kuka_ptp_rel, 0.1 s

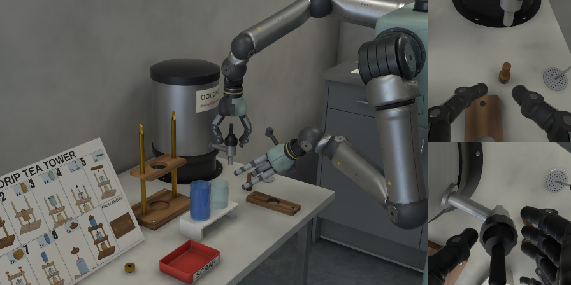R joints 103 -8 -127 68 -58 26 -41, 583 46 912, 1 0 -100, -86 -50 -1, 49, tips 0 -34 145, 23 32 146, 0 33 147, -23 32 147. L joints -21 7 -33 127 35 -53 71, 456 82 847, 73 -15 -66, -21 -98 -1, 27, tips 0 23 145, 23 -103 129, 0 -21 147, -23 -96 135. Torso joints 760. Base. Camera -279 1543 1594, 49 -79 -37, -85 -53 1

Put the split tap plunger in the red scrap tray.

; hold
